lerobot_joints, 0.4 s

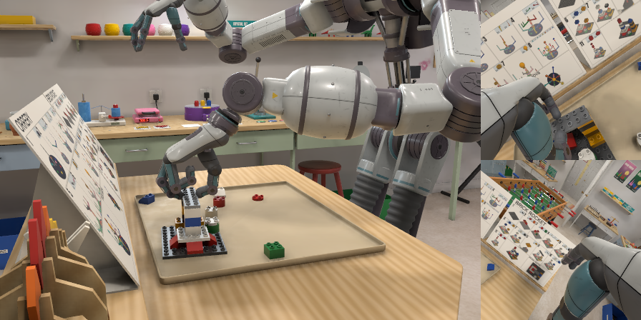R joints 66 57 -34 120 56 -94 43, 651 -300 426, 0 0 -100, 100 0 0, 119, tips 21 -14 152, 30 130 154, 6 130 155. L joints 49 42 -43 93 43 -61 22, 761 248 95, -2 -4 -100, -97 23 1, 14, tips 24 -34 134, 26 -79 136, 9 -56 78. Torso joints 543. Camera 1063 1141 390, -42 -88 -22, -90 43 -1
{"right_j1.pos": 66.1, "right_j2.pos": 56.8, "right_j3.pos": -34.2, "right_j4.pos": 119.6, "right_j5.pos": 55.5, "right_j6.pos": -94.1, "right_j7.pos": 42.9, "right_grip.pos": 100, "right_thumb_x.pos": 21.3, "right_thumb_y.pos": -13.6, "right_thumb_z.pos": 151.9, "right_index_x.pos": 29.9, "right_index_y.pos": 129.6, "right_index_z.pos": 153.6, "right_middle_x.pos": 5.7, "right_middle_y.pos": 130.3, "right_middle_z.pos": 154.5, "left_j1.pos": 49.2, "left_j2.pos": 42.2, "left_j3.pos": -42.6, "left_j4.pos": 92.5, "left_j5.pos": 42.8, "left_j6.pos": -60.5, "left_j7.pos": 22.2, "left_grip.pos": 11, "left_thumb_x.pos": 23.5, "left_thumb_y.pos": -33.9, "left_thumb_z.pos": 133.6, "left_index_x.pos": 26.2, "left_index_y.pos": -79.5, "left_index_z.pos": 136.2, "left_middle_x.pos": 9.0, "left_middle_y.pos": -56.1, "left_middle_z.pos": 78.3, "t1.pos": 543.0}

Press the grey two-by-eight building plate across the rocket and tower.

{"right_j1.pos": 66.1, "right_j2.pos": 56.8, "right_j3.pos": -34.3, "right_j4.pos": 119.5, "right_j5.pos": 55.5, "right_j6.pos": -94.0, "right_j7.pos": 42.8, "right_grip.pos": 100, "right_thumb_x.pos": 21.2, "right_thumb_y.pos": -13.5, "right_thumb_z.pos": 151.9, "right_index_x.pos": 30.0, "right_index_y.pos": 129.5, "right_index_z.pos": 153.6, "right_middle_x.pos": 5.7, "right_middle_y.pos": 130.2, "right_middle_z.pos": 154.5, "left_j1.pos": 49.1, "left_j2.pos": 42.1, "left_j3.pos": -42.6, "left_j4.pos": 92.3, "left_j5.pos": 42.7, "left_j6.pos": -60.3, "left_j7.pos": 22.1, "left_grip.pos": 14, "left_thumb_x.pos": 24.1, "left_thumb_y.pos": -31.8, "left_thumb_z.pos": 133.7, "left_index_x.pos": 27.3, "left_index_y.pos": -82.0, "left_index_z.pos": 136.2, "left_middle_x.pos": 9.0, "left_middle_y.pos": -56.1, "left_middle_z.pos": 78.2, "t1.pos": 543.5}
